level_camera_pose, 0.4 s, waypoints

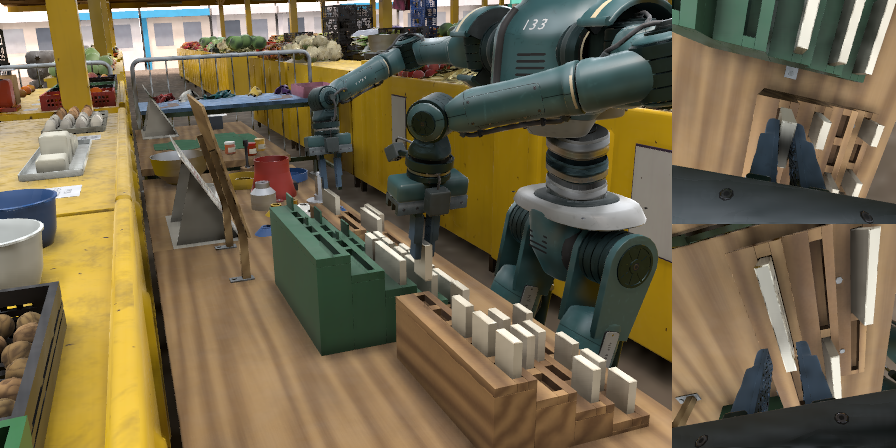R -27 366 1589, 5 99 -16, 95 0 30, 25. L 118 328 944, -6 98 16, 95 1 30, 11. Base. Camera 516, -1 29 96, 100 5 0
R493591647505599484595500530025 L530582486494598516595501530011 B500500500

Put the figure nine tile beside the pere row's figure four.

R493592647 L518576523495598517595500530000
